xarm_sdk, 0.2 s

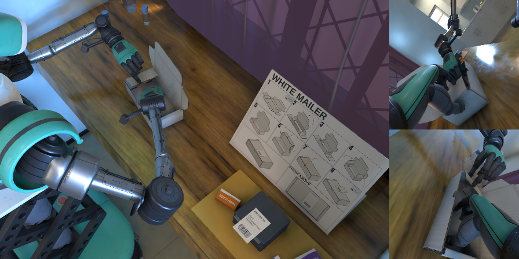R 477 -92 16, 24 -6 -97, 36 93 3, 44, tips 7 6 123, 13 85 125, 6 44 73, -10 40 65, -21 40 58. L 503 30 70, 11 -58 -81, 33 79 -52, 35, tips 15 -8 125, 15 -73 125, 7 -44 71, -10 -41 63, -22 -39 57. Base. Camera -26 -786 1185, 39 39 -84, 70 -71 0
right.set_servo_cartesian([477.0, -92.1, 15.6, 178.3, 14.4, 158.3])
right.set_gripper_position(386)
right.move_thumb(7.3, 5.7, 123.3)
right.move_index(13.5, 85.2, 125.1)
right.move_middle(6.0, 43.6, 73.0)
right.move_ring(-9.9, 40.0, 64.5)
right.move_little(-21.4, 39.7, 57.9)
left.set_servo_cartesian([503.2, 29.5, 69.5, -147.3, 15.9, 167.3])
left.set_gripper_position(308)
left.move_thumb(15.2, -8.4, 124.6)
left.move_index(15.0, -73.0, 125.3)
left.move_middle(6.5, -43.6, 70.6)
left.move_ring(-9.6, -40.8, 62.5)
left.move_little(-21.7, -39.2, 57.2)
base.move(0.0, 0.0, 0.0)

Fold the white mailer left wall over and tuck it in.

right.set_servo_cartesian([478.5, -92.1, 14.3, 178.3, 14.4, 158.3])
right.set_gripper_position(375)
right.move_thumb(15.3, 7.4, 124.4)
right.move_index(14.9, 85.9, 125.6)
right.move_middle(6.1, 43.6, 73.1)
right.move_ring(-9.9, 39.9, 64.5)
right.move_little(-20.6, 40.0, 57.3)
left.set_servo_cartesian([505.3, 28.7, 68.6, -147.3, 15.8, 167.3])
left.set_gripper_position(166)
left.move_thumb(15.2, -19.9, 124.1)
left.move_index(16.0, -65.5, 123.8)
left.move_middle(6.5, -43.6, 70.5)
left.move_ring(-9.7, -40.9, 63.2)
left.move_little(-21.4, -39.3, 57.9)
